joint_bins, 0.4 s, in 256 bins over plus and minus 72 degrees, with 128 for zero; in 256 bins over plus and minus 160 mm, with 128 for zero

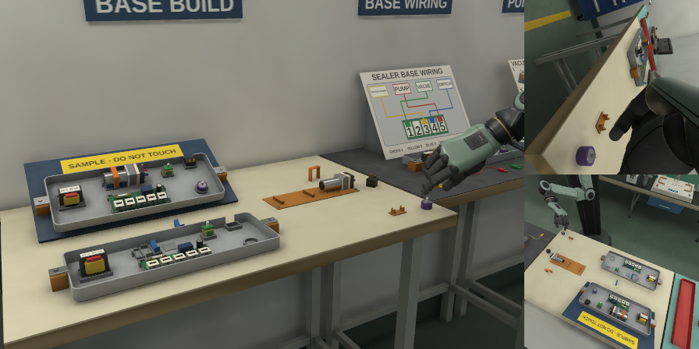R joints 57 -11 129 54 -103 -112, 397 -169 57, 55 -22 -81, 44 89 6, 32, tips 19 21 149, 20 92 150, 8 53 90, -14 48 80. Torso joints 661. Base. Camera 140 917 439, 54 -78 -31, -82 -57 -2

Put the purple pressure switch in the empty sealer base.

123 127 120 125 137 123 53 128 132 128 128 123 128 128 128 128 128 128 128 128 128 128 128
